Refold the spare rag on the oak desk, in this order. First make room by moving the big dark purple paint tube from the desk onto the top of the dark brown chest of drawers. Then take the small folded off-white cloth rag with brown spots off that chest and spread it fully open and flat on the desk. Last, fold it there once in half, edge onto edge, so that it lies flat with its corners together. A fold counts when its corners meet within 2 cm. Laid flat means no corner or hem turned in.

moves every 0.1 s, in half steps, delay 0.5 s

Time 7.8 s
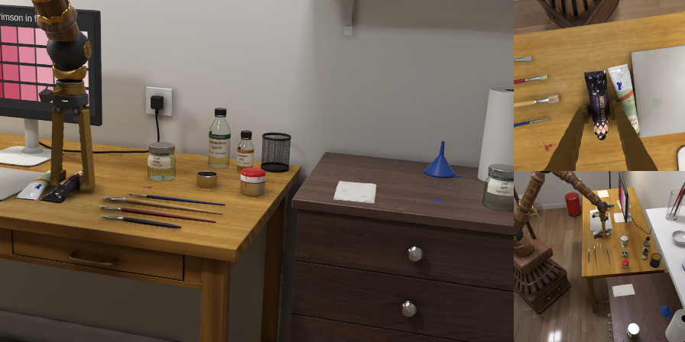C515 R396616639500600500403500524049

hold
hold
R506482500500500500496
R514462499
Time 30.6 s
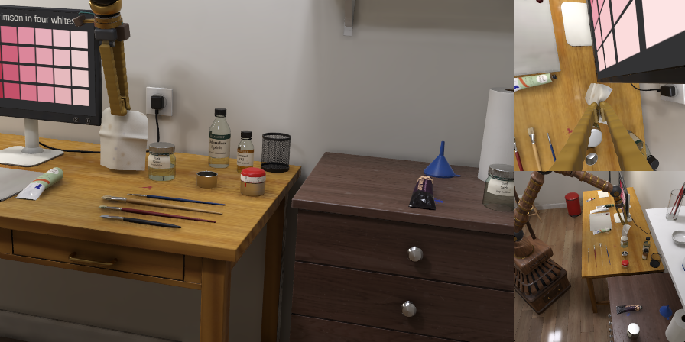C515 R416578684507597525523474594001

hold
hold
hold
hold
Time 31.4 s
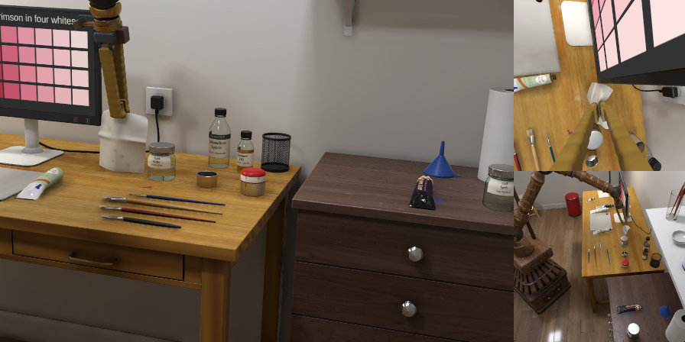C515 R416578684507597525523474594001

R494540472
R489540455
R486542445
R486542443
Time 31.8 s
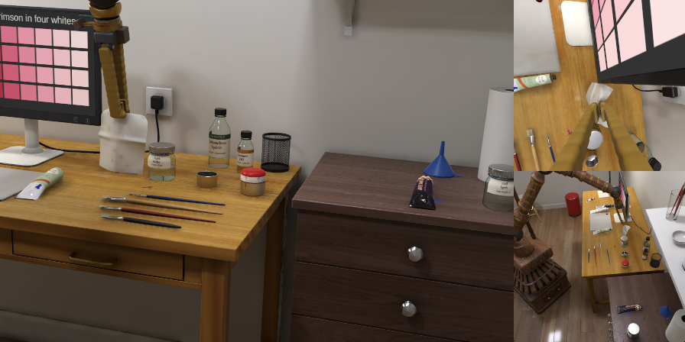C515 R416578684507597525523474594001

R486540443
R484540443
R484540441
R486538441
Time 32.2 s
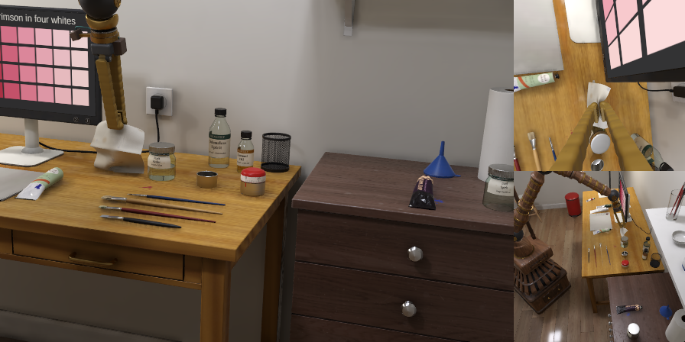C515 R415586679507597525523474594002

R486538443
R486536445
R486534447
R487530451
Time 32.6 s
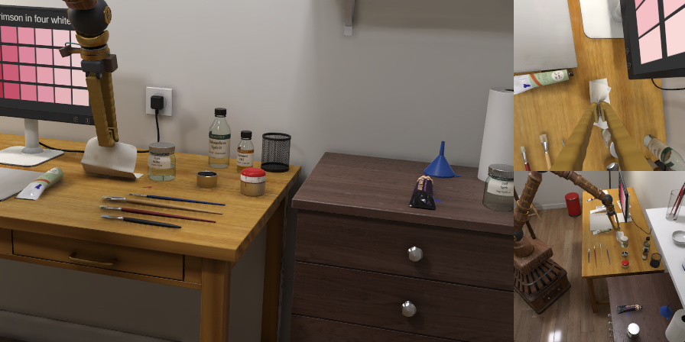C515 R412595666507596526523473594002

R489530457
R490530465
R494530474
R495526480
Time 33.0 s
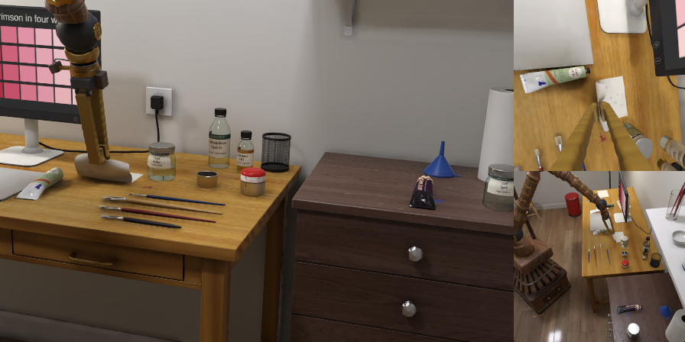C515 R408604654507596525523474594001

R497514490
hold
hold
hold
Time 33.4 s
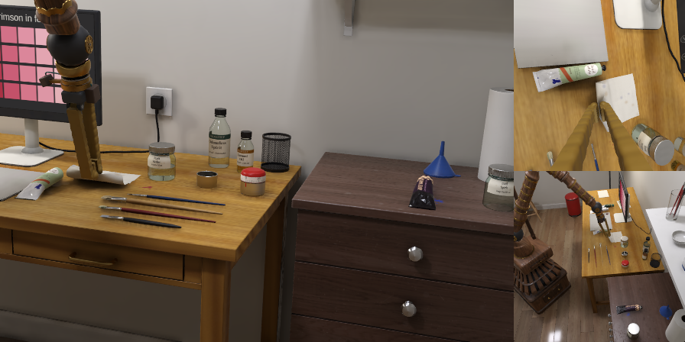C515 R406610645507596525523474594001

hold
hold
hold
hold
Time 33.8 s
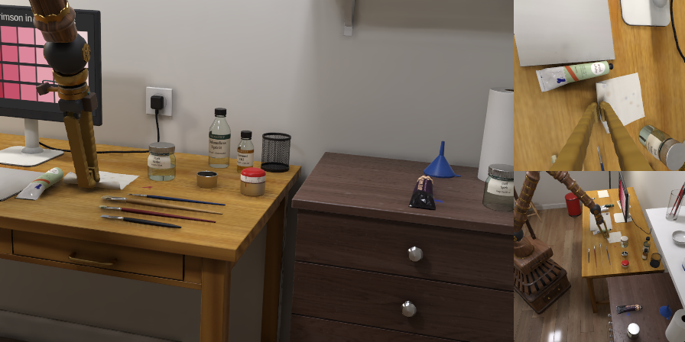C515 R405614643507597525523474594002

hold
hold
R500498498500500500516
R500498496500500500532
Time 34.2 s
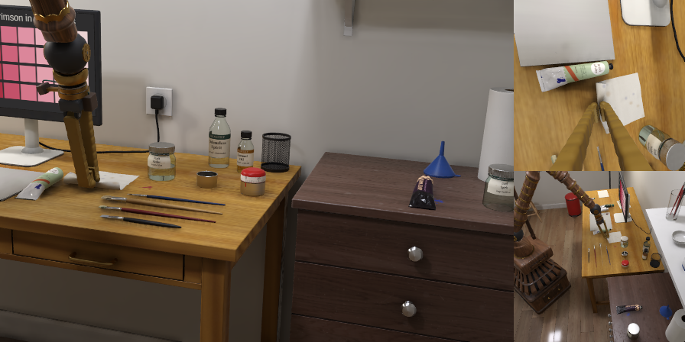C515 R405614643507597525523474594002

R498498494
R499496492500500500540
R497492488500500500540
R497490484500500500540
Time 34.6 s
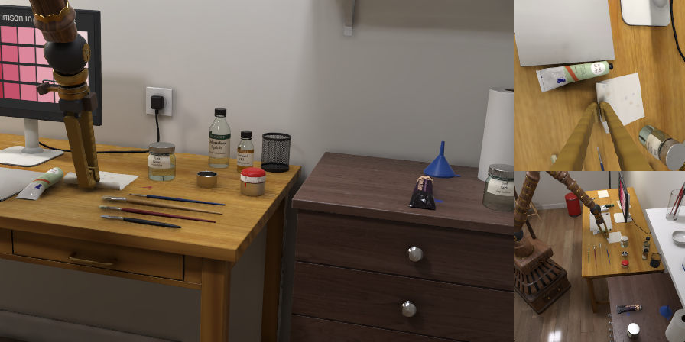C515 R405614643507597525523474594002

R495488484
R495488486
hold
hold
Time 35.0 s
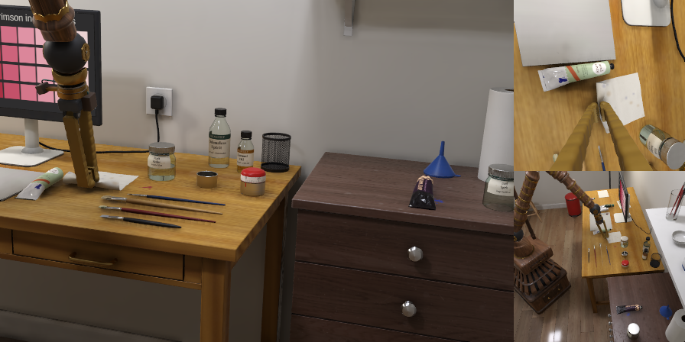C515 R405613641507597525523474594004

hold
hold
hold
hold
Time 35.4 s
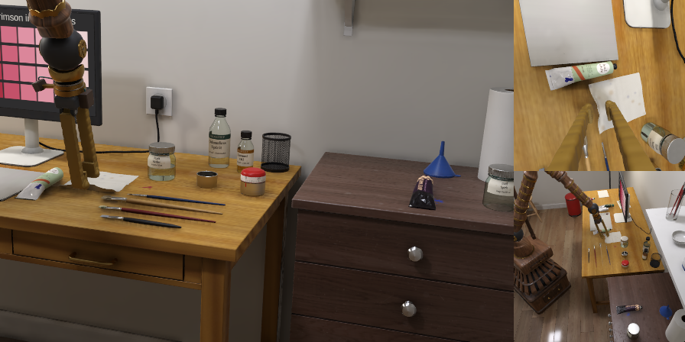C515 R404611638507597525523474594038

R502488506498500500486
R503478514496500502464
R505482520484496503500
R504496522472492506500
R502508522465490508500
R503514520467490508500
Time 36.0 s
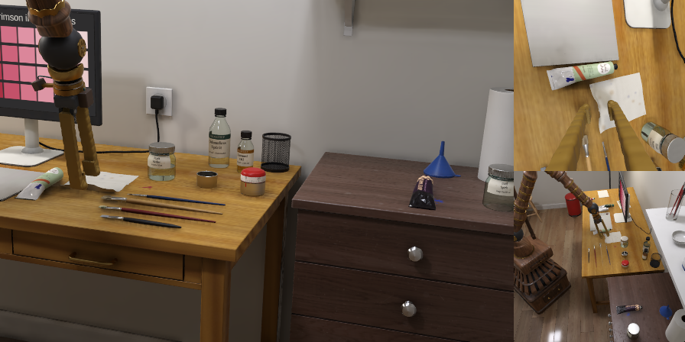C515 R404611638507597525523474594044

R503522516480492505500
R503528510492496501492
R502532504498500500500
R500530502500500500515
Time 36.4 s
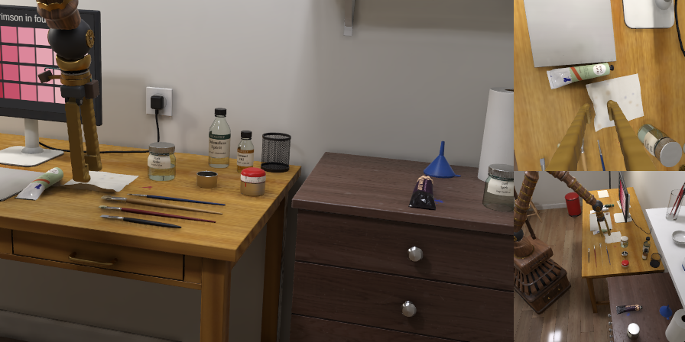C515 R405608642504599514521485597039

R498518498
R499504492502500500518
R499504490
R499504490502500500510
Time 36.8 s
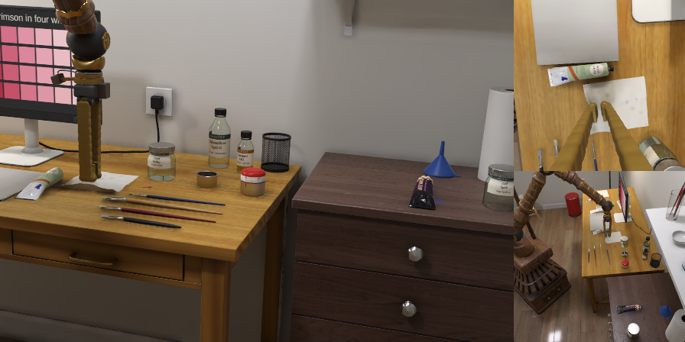C515 R406612645500600498516502599006

R499504490
R499504490500500500510
R499502490
R499502490
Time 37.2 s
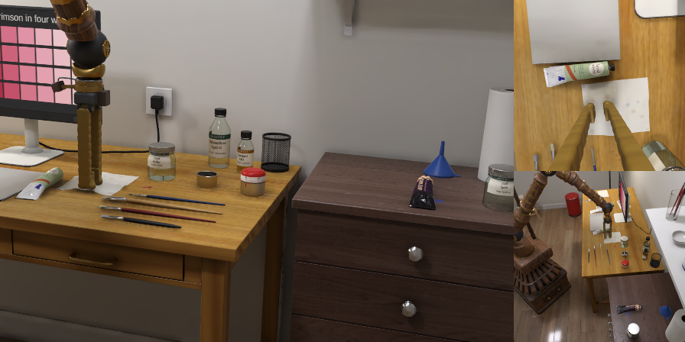C515 R405616645500600498516502599027

R499502492
R499504492
hold
R500502496
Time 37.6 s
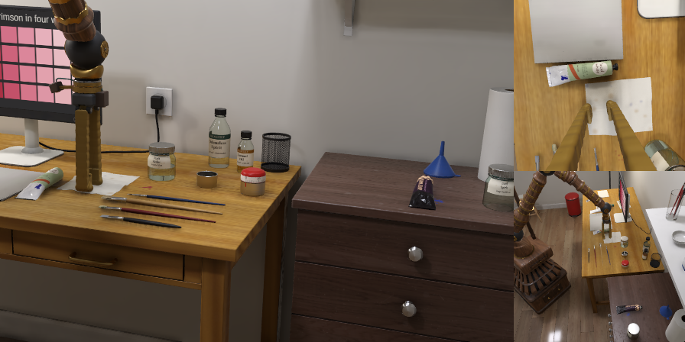C515 R405616643500600499516501599041

hold
hold
R500488500
R500470502
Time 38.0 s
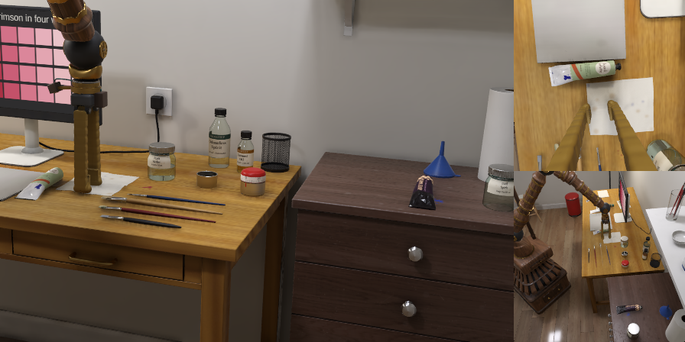C515 R405616641500600500516500599044

R503454512500502500500
R506450526500504500487
R513462549500506500500
R519478568500508500500
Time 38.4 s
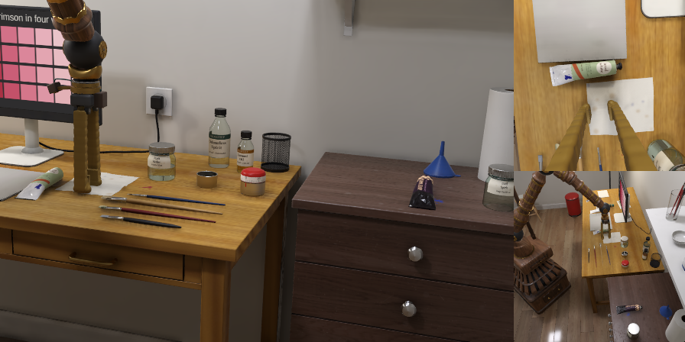C515 R405616641500600500516500599044

R521490576500508500500
R519492573502508500500
R514494557502506498500
R511496539504504498500
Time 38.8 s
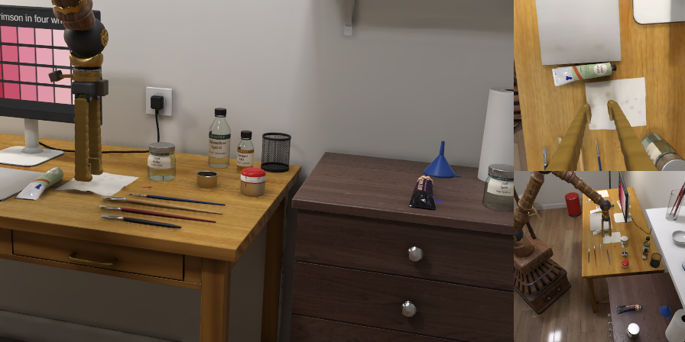C515 R405608643500600500517500599044

R505498520
hold
R500498500500500500500
hold
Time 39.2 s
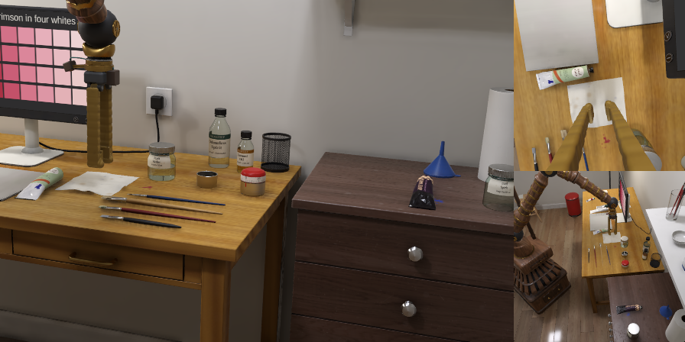C515 R409605658500600499523501597031

hold
hold
R501512510
R500522524500498500500
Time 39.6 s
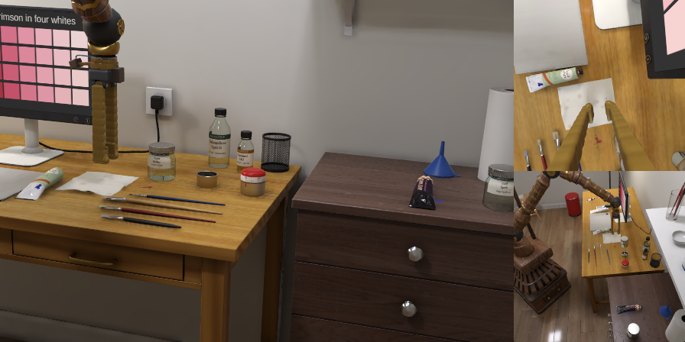C515 R411604664500600500524500597031

R502534534500494500500
R501536540500494500500
R502534530500496500500
R501528518500498500500
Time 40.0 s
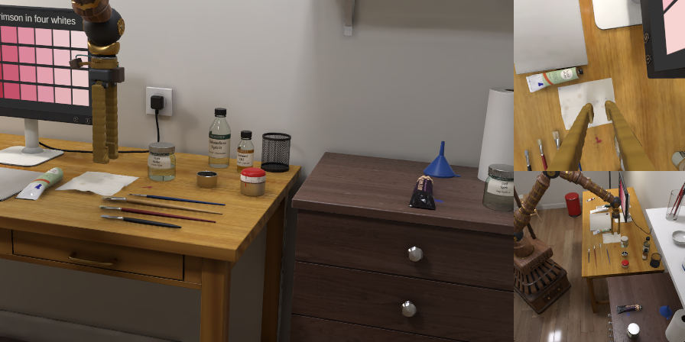C515 R411604664500600500525500597031

R501524508
R500522502
R500512500
R500502500500500500494
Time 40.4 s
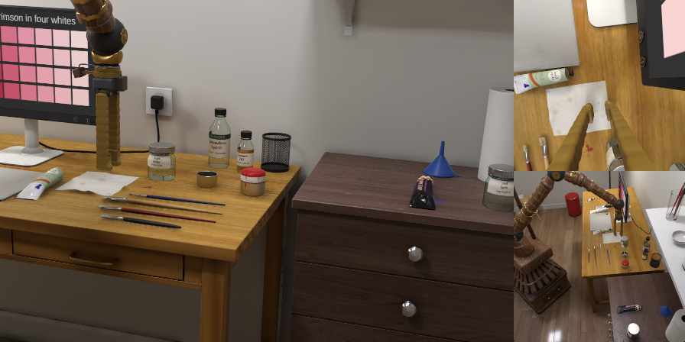C515 R411611671500600499521501598031

R498502498
R498502494502500500488
R499502492
R499502492500500500490
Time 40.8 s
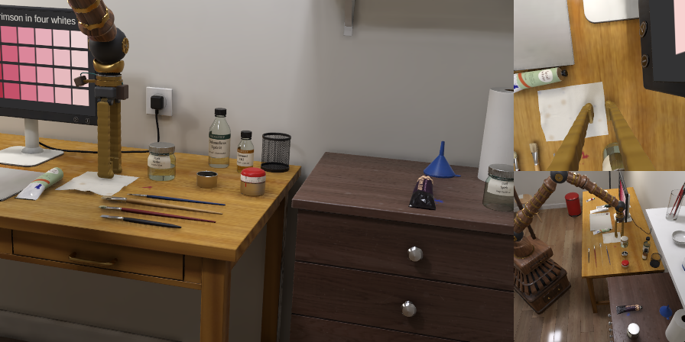C515 R411616673500600499521501598031

R498502494500500500490
R499502492500500500500
R499504492
R499504492498500500495
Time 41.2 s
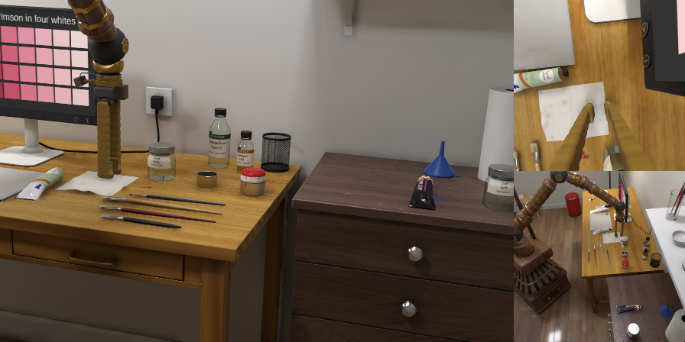C515 R411616672500600499521501598020

R499504492
R498502494
R498502496
hold
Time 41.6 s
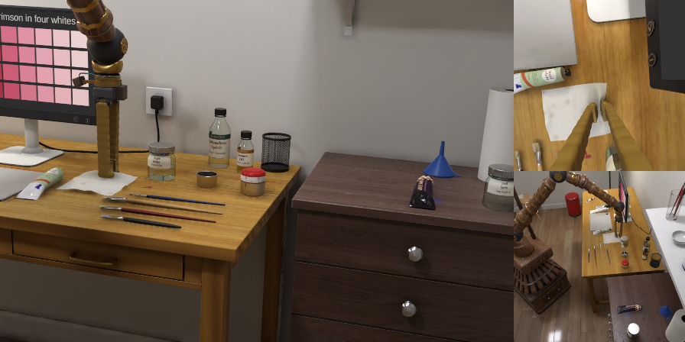C515 R411616671500600499521501598009

hold
hold
hold
hold
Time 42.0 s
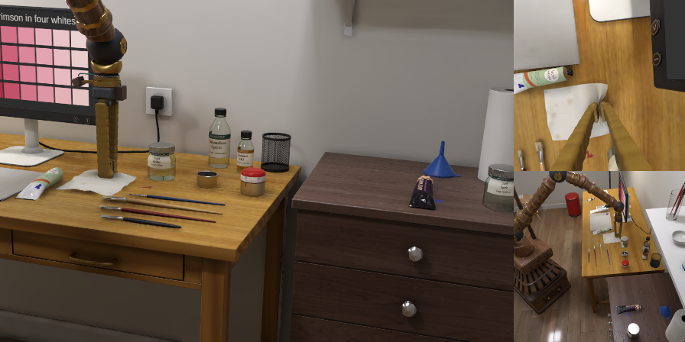C515 R411616669500600498521502598002

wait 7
R498488496
R499472490502500500500
R497456484504500500500
R496452476506500498500
R493456463510500497500
R489466449514500497500
R486482439516500497500
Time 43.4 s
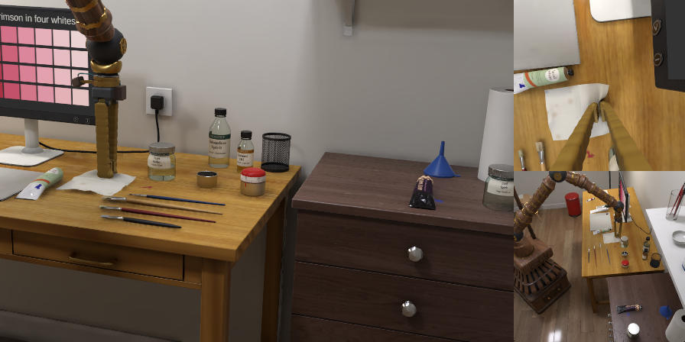C515 R410615669500600498521502598002

R486496437516500497500
R488512439516500497500
R490524445516500497500
R491528459512500497500
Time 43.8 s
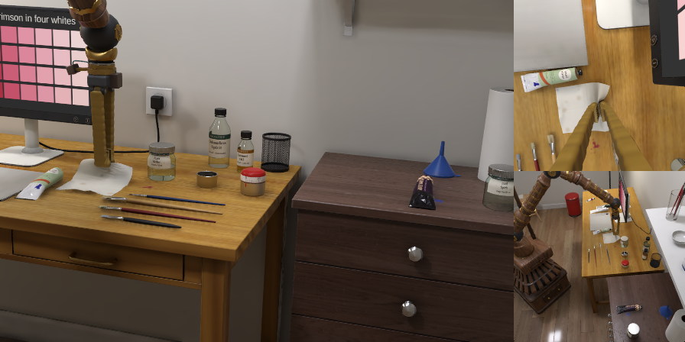C515 R409607664501600503521497598002

R492528471508500497500
R495526480506500498500
R497524484506500498500
R499514490504500500500
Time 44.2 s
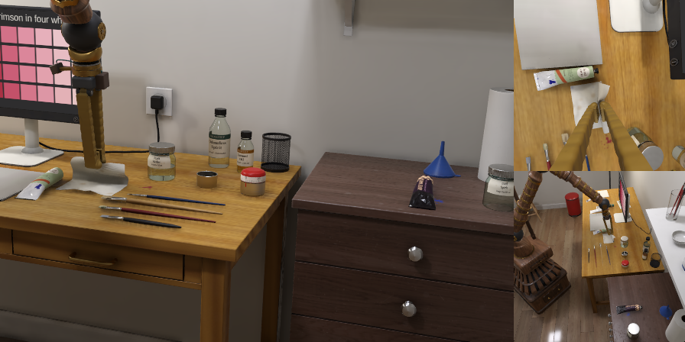C515 R407605651503599516520484597002

hold
R500500500
hold
hold
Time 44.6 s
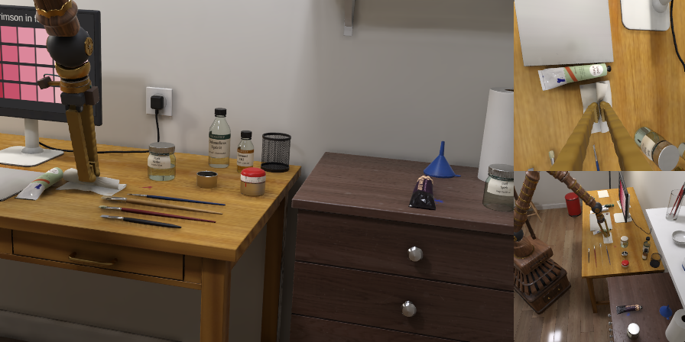C515 R405611644505597524520476595002

hold
hold
hold
hold
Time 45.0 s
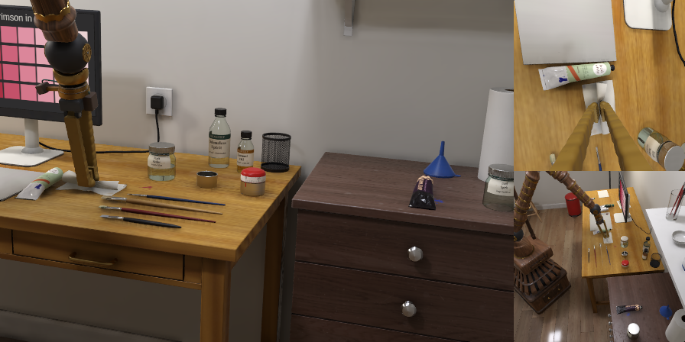C515 R405613643505597526520474594002

hold
hold
R500498498500500500516
R500498498500500500532
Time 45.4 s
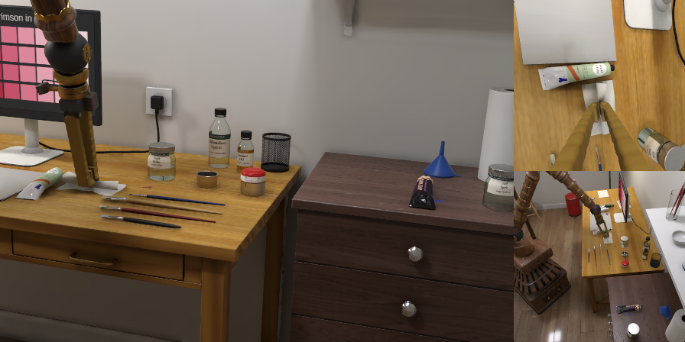C515 R405613643505597525520474594002

R498498494
R499496492500500500540
R497492488500500500540
R497490484
